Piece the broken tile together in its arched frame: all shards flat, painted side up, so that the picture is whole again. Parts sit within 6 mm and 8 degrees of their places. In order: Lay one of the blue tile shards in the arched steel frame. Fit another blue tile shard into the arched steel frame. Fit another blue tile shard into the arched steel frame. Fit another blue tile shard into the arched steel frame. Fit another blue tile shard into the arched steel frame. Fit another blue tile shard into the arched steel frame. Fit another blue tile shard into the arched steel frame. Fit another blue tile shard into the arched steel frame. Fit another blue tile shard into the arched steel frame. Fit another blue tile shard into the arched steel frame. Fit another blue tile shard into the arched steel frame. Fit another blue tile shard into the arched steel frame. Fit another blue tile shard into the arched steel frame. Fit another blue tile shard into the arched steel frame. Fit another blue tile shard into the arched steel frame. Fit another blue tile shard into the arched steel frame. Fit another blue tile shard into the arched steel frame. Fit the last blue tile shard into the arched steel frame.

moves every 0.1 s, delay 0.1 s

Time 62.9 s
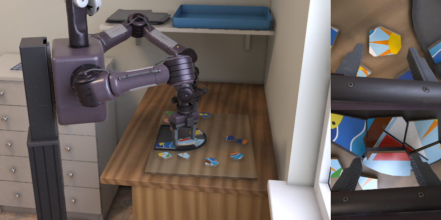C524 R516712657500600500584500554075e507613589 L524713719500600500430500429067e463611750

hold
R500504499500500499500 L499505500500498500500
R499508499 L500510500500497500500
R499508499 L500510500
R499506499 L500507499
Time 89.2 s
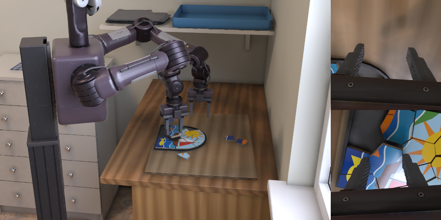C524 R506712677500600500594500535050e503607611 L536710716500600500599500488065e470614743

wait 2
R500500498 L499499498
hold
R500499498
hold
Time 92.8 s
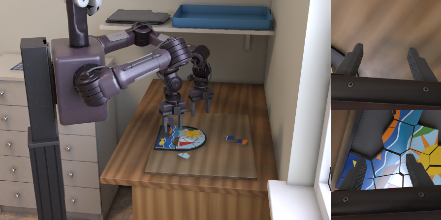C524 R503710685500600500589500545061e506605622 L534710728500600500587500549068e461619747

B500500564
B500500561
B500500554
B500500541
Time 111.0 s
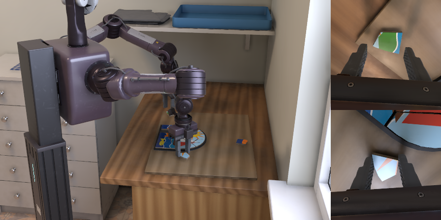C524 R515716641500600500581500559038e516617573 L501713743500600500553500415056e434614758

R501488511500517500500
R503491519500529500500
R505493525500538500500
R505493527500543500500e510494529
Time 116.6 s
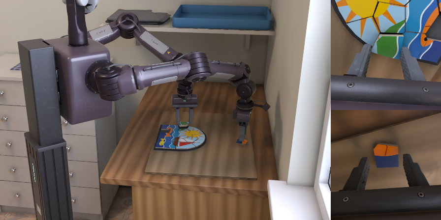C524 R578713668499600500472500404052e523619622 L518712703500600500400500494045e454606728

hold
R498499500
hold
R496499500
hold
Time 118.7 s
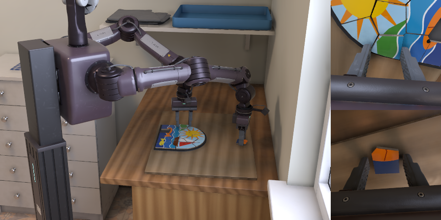C524 R578718668500600499472499404045e523624622 L517716704500600500400500494050e455610729

hold
R498497500
R498490500 L499494501
R496483500 L499488502500500500508
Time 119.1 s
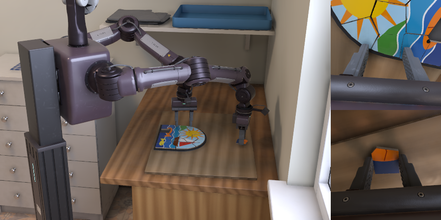C524 R578717668500600499472499404039e523623622 L517716704500600500400500494052e454609729

R485484503 L499483510
R473488507500499500500 L499481520
R462491511500497500500 L499480529
R454492513500496500500 L500481535
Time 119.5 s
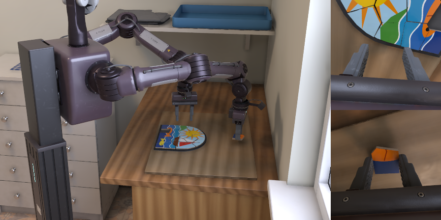C524 R572712670500600500473500404039e523619618 L518709708500600500400500494058e452606731

R451493514500496500500 L501483538
R451495514500497501500e499493497 L501484538
R451497514500497501500e499495500 L501486535
R451498514500496500500 L501488532
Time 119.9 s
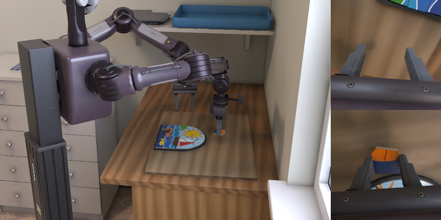C524 R552709676500600500478500402039e523616612 L518702724500600500400500494060e448602736

R452498514500496500500 L500491523
R452498514500496501500 L499494514
R451499514500496501500e497492516
R451500514500497500500e496490519 L499499501
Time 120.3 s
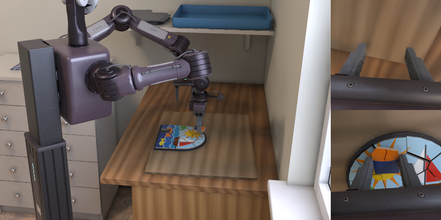C524 R528709683500600500485500401039e523614615 L519698735499600500400499494060e446600738

R452499514500497500500e496495520
R452500513500496500500
R455502513500496500500
R460506512500497500500
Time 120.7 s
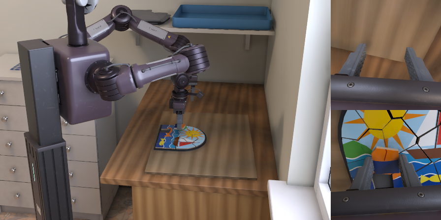C524 R510709688501600500490500401039e521612621 L519698735499600500400499494060e446600737

R470506509
R481505504500499501500
R491503501
hold
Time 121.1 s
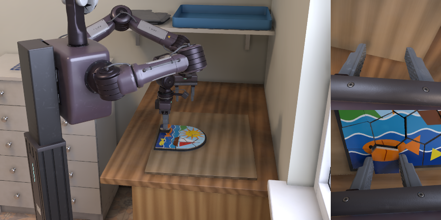C524 R496712692500600499493499400039e520615629 L519698735500600500400500494060e447600737

R500499500
hold
hold
hold
R500499499
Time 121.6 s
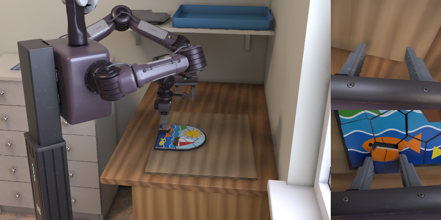C524 R496712693500600500493500400039e520615629 L519698735500600500400500494060e446600737

hold
R500499499
hold
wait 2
R499504500
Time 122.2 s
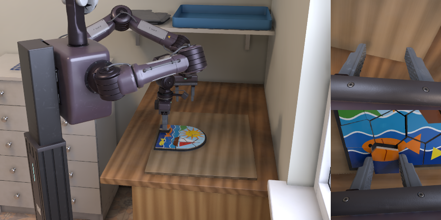C524 R496712692500600500493500400039e520615628 L519698735500600500400500494060e446600737

R500509501500499499500
R499509500
R499506499
R499503499
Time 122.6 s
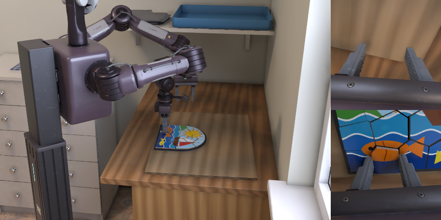C524 R497715693501600500494500400039e520616630 L519698735500600500400500494060e446600737

R499501500500500500510
R499500500500500500507
hold
hold
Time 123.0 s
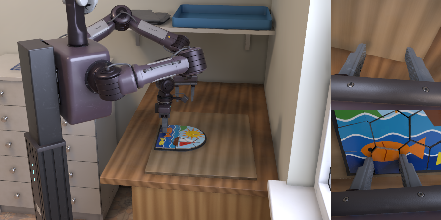C524 R497716693500600500494500400044e520617630 L519698735500600500400500494060e446600737

hold
R499494500
R501488498500500500515
R509485491
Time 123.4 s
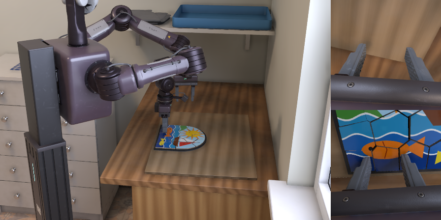C524 R497714692501600500494500400046e520616629 L519698735500600500400500494060e446600737

R519485482
R529486474e505489467
R536486468e504489461
R538487467e503493460
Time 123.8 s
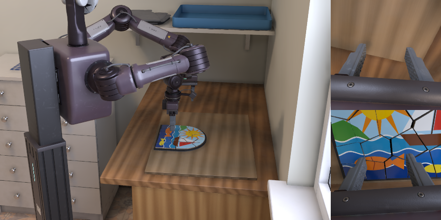C524 R509707682500600500494500400061e522611615 L519698735500600500400500494060e446600737

R538488467500500500500e501497462
R538489467e498496465
R537490467
R538489468
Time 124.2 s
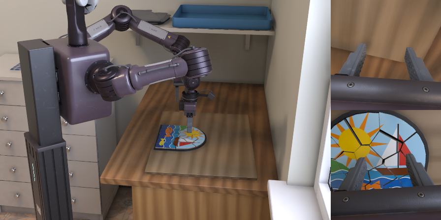C524 R527703667500600500494500400061e521609597 L519698735500600500400500494060e446600737

R538490468
R535491469
R531492472
R522494480
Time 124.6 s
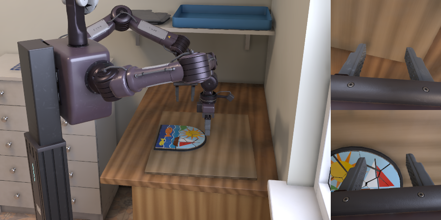C524 R541699655500600500494500400061e520610588 L519698735500600500400500494060e446600737

R513496489e499497498
R505497496
R500499499
hold
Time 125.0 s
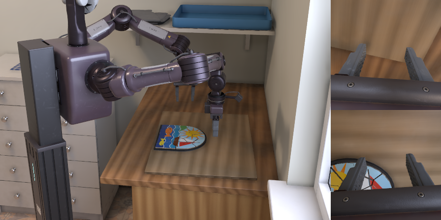C524 R547698651500600500494500400061e519609585 L519698735500600500400500494060e446600737

hold
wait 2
R498499501
R497498501
hold
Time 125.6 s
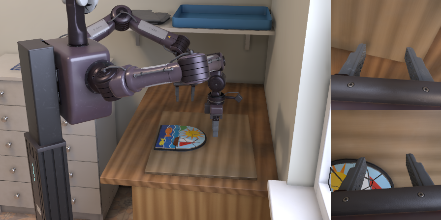C524 R547698651500600500494500400061e519609585 L519698735500600500400500494060e447600737

hold
hold
hold
hold
